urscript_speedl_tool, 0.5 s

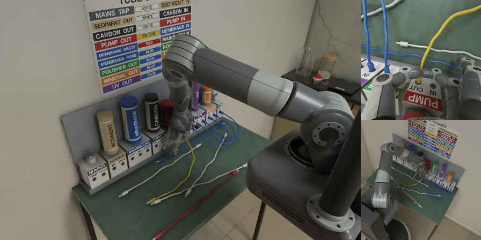R 10 779 1028, 4 98 20, -66 18 -73, 0, tips 0 -10 158, 30 95 176, 0 8 159, -30 106 172. Base. Camera 1715, 0 55 84, 100 0 0

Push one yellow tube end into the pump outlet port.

speedl(in_tool([-0.019, -0.002, -0.001, -0.01, -0.02, -0.03]), a=5)
rq_move(255)
set_thumb([0.000, 0.000, 0.000])
set_index([0.000, 0.000, 0.000])
set_middle([0.000, 0.000, 0.000])
set_ring([0.000, 0.000, 0.000])
set_base([0.000, 0.000, 0.000])
